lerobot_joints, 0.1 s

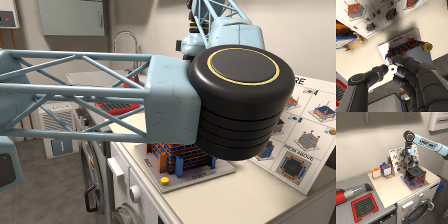R joints 59 92 112 104 -84 115 -173, 663 -137 214, -7 0 -100, -78 -63 5, 21, tips 0 -21 175, 30 14 176, 0 23 178, -30 14 176. Torso joints 530. Base. Camera 92 -519 402, 71 60 -36, 65 -76 3
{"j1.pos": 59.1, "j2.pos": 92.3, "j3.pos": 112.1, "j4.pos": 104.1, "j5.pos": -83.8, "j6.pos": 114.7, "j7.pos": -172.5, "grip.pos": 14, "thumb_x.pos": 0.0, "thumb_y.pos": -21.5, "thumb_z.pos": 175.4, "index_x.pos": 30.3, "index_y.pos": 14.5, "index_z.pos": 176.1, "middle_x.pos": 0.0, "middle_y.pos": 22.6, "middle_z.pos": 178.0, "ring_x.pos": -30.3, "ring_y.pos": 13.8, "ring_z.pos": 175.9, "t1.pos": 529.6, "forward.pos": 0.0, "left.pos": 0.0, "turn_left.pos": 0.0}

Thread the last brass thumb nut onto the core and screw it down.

{"j1.pos": 59.2, "j2.pos": 92.2, "j3.pos": 111.9, "j4.pos": 104.1, "j5.pos": -83.7, "j6.pos": 114.4, "j7.pos": -172.5, "grip.pos": 4, "thumb_x.pos": 0.0, "thumb_y.pos": -13.9, "thumb_z.pos": 173.1, "index_x.pos": 30.3, "index_y.pos": 14.4, "index_z.pos": 176.1, "middle_x.pos": 0.0, "middle_y.pos": 9.2, "middle_z.pos": 173.4, "ring_x.pos": -30.3, "ring_y.pos": 13.7, "ring_z.pos": 175.9, "t1.pos": 530.0, "forward.pos": 0.1, "left.pos": -0.1, "turn_left.pos": 0.0}
